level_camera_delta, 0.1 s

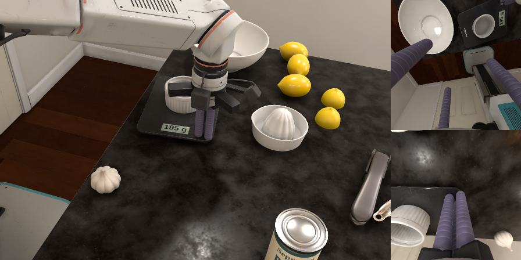R 52 571 646, 0 100 0, 63 0 -78, 9. L 10 305 901, 0 100 0, -28 0 -96, 116. Camera 602, 4 66 75, 100 -6 0

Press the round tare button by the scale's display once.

R500501500500500500492 L500500500500500500500
